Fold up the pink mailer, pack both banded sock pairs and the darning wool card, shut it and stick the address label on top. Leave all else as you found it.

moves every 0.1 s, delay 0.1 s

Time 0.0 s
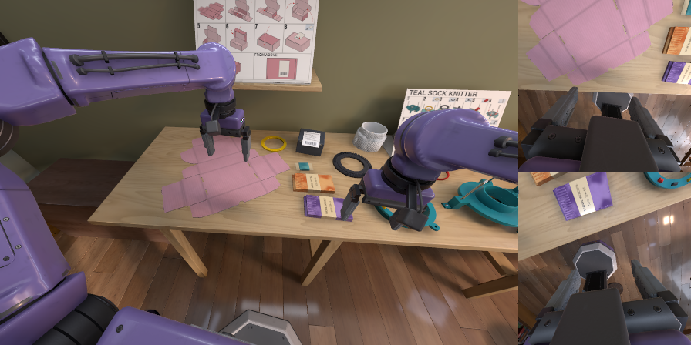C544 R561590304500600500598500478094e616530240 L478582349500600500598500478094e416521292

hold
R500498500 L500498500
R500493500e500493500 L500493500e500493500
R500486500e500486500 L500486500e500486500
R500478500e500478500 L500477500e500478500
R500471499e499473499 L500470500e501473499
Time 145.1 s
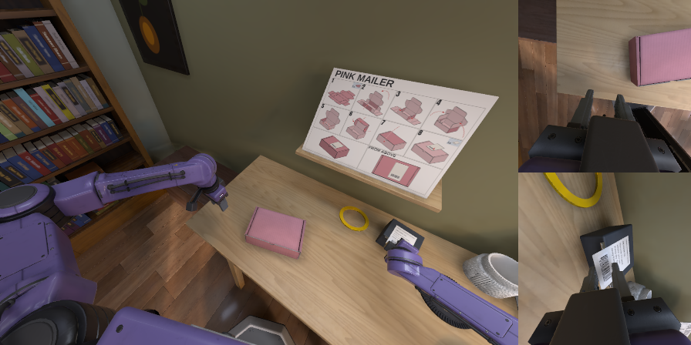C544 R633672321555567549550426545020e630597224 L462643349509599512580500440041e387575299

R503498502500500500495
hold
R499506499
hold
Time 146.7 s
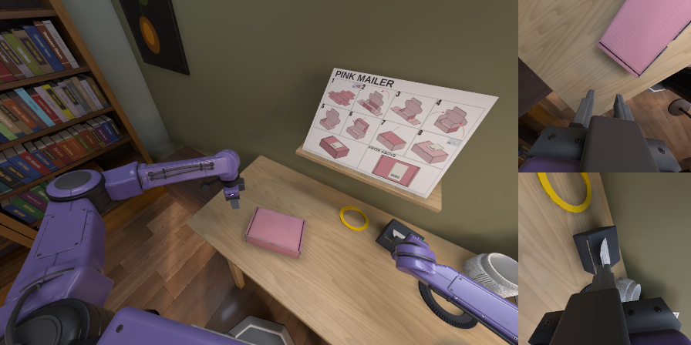C544 R630656319556567550549425545000e632589221 L477648356504600502508502400038e404578312

R467466515503492498500 L518506508500531503500
R455475527503491497500e496524520 L510503504500518501500
R440485536504491497500e490543535
R429492538504491497500e483552544 L501501501
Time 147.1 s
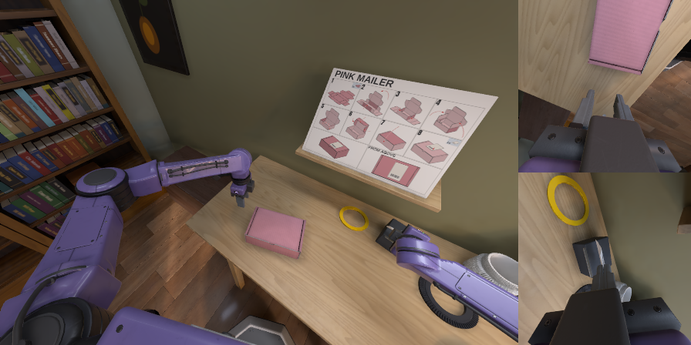C544 R621645322553564556545423546000e632588222 L483649359500600500471500404038e412581317

R419496533504491498500e476554548
R414497527504491498500e470552549
R411498518504491498500e466548546
R411497511504490497500e462544542
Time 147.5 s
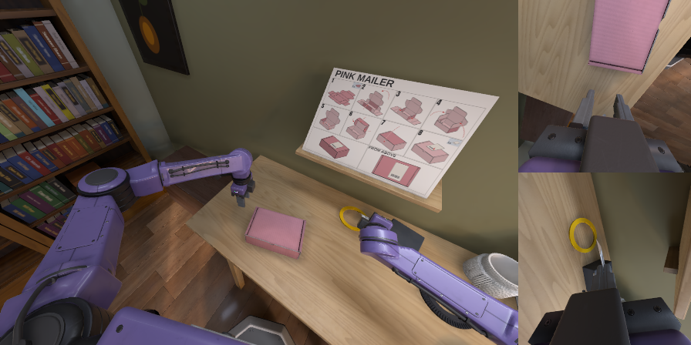C544 R597643333548561563538421547000e626604236 L484650359500600500469500405038e412581316

R413498503504490497500e460540536
R416498497504490497500e459537530
R422498491505491498500e461531525
R427497487505491498500e466519526
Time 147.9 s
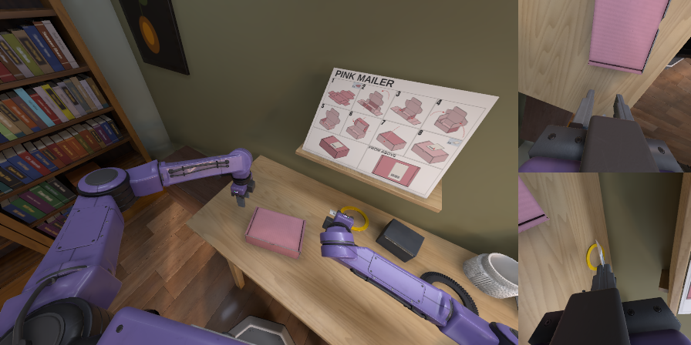C544 R569642335543557570531418548000e614618248 L484650359500600500469500405038e412581316

R432498486504491498500e471508530
R435499488504490498500e473501534
R437503494504490498500e471498536
R438507500504490498500e469494539
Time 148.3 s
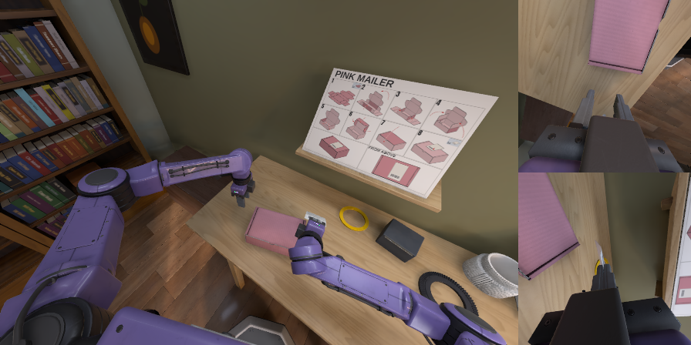C544 R547642331537552577524415546000e603623258 L484650359500600500469500405038e412581317

R439514508504490497500e465488542
R442518512503491497500e464486540
R458515511502493498500e473488529
hold
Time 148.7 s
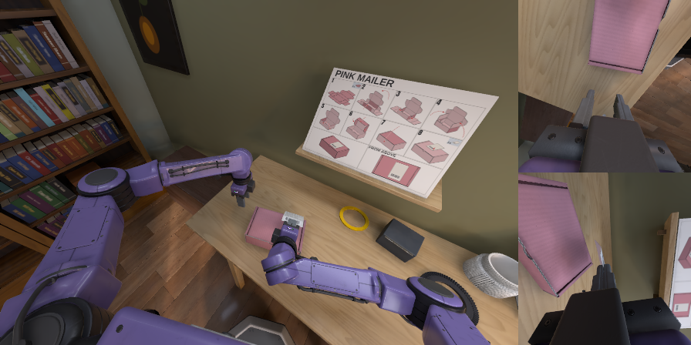C544 R527645333531547583516412545000e592621270 L484650359500600500469500405038e412581316

hold
hold
hold
hold
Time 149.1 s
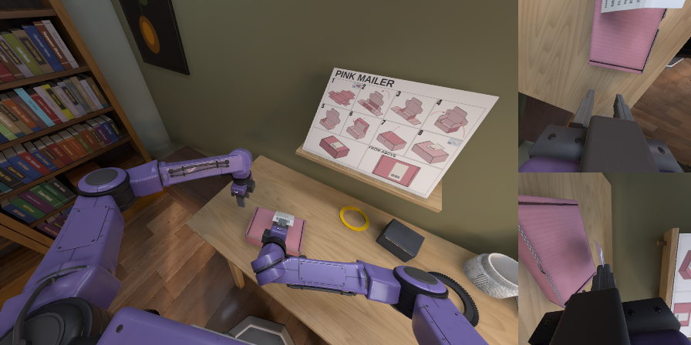C544 R521647334528546584514411544000e588619274 L484650359500600500469500405038e412581316

R499509501e499495504
R499517501e498492508
R499523501e497492508
R499523501e497492508
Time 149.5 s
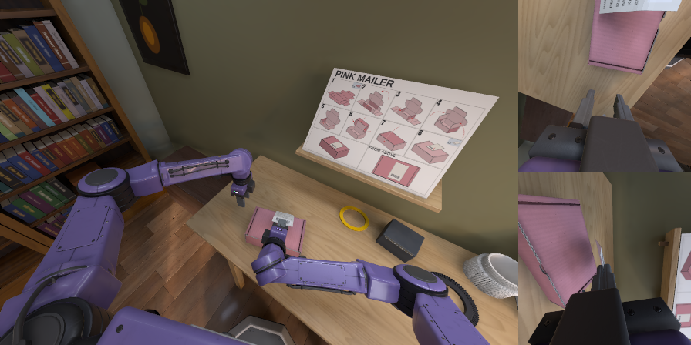C544 R521650334528547584514412544000e588618275 L484650359500600500469500405038e412581316

R499521499e497493507
R499518498e497494506 L504500499
R499518496e496497504 L520503493
R499518494e495497505 L540507487
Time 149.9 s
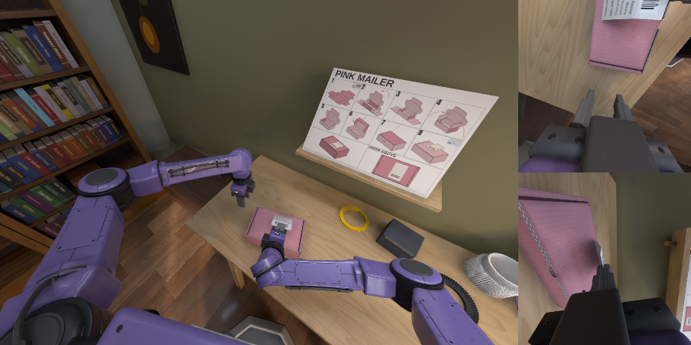C544 R521656334528546584514411544000e587615277 L484650359500600500469500405038e413581316

R498520493e494496506 L556510482
R498521492e493498505 L563512480
R498521492e493499503 L565513479
R498520493e493499503 L564516479
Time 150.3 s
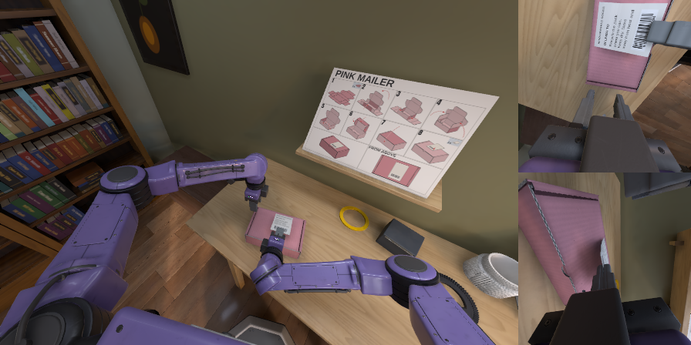C544 R520662332528546584514411544000e585614279 L499652354500600500469500405038e423582320

R498516495e493498504 L562520479
R499512496e494497505 L557523480
R500507498 L540518486
L523510492
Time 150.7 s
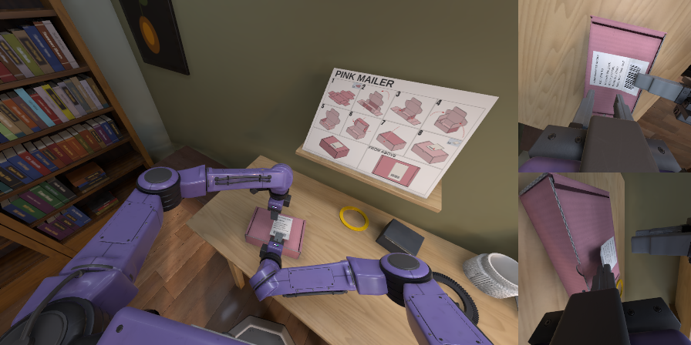C544 R520668331528546584514411544000e583614280 L518658348500600499469499405038e441586322

hold
hold
hold
hold
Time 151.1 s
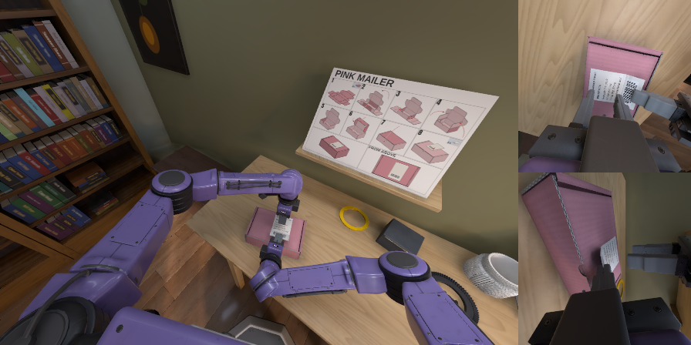C544 R520669330528547584514412544000e583614281 L524661346500600500469500405038e446587321

hold
L500516500
L499530500
L499537500e506520495
R500500500500500500510 L499531500e506518496
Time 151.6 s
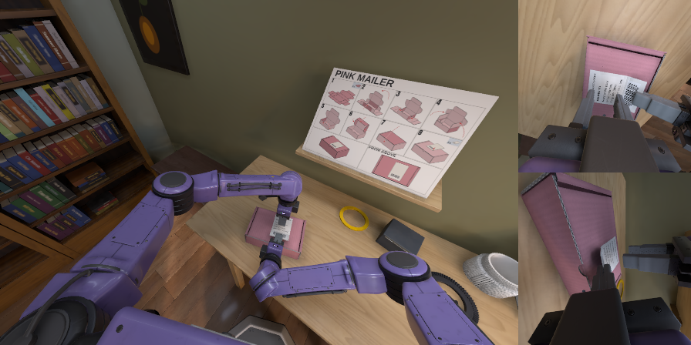C544 R519669330528547584514412544000e583614281 L524665346500600500469500405038e447589321

R500500500500500500509 L500520500
L500509499
L499497495
R500499498 L497489490
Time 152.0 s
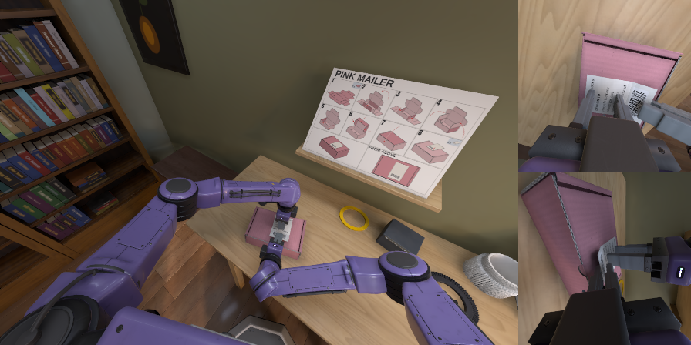C544 R520669331528547584514412544009e583614281 L524672346500600500469500405038e448593320

R497495492 L495488485
R494489482 L494493484
R490481472 L495505487
R493475468499500501504 L498513492e499509498
